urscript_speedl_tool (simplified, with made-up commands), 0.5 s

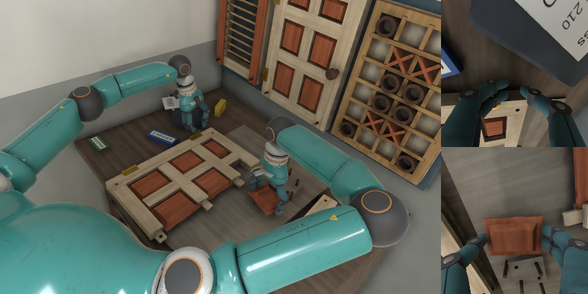R 171 701 616, 0 100 -1, -52 0 86, 84, tips 0 -52 146, 12 49 147, -12 49 146. L -30 703 932, 29 96 -1, 67 -19 72, 18, tips 0 18 146, 12 -17 147, -12 -17 146. Base. Camera 742, 4 65 76, 100 -6 0

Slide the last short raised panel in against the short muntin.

right: speedl(in_tool([-0.014, 0.022, -0.045, 0.20, -0.01, -0.07]), a=5)
right: rq_move(115)
right: set_thumb([0.000, -0.002, 0.000])
right: set_index([0.000, 0.000, 0.000])
right: set_middle([0.000, 0.000, 0.000])
left: speedl(in_tool([0.000, 0.000, 0.000, 0.00, 0.00, 0.00]), a=5)
left: rq_move(218)
left: set_thumb([0.000, 0.000, 0.000])
left: set_index([0.000, 0.000, 0.000])
left: set_middle([0.000, 0.000, 0.000])
set_base([0.000, 0.000, 0.000])
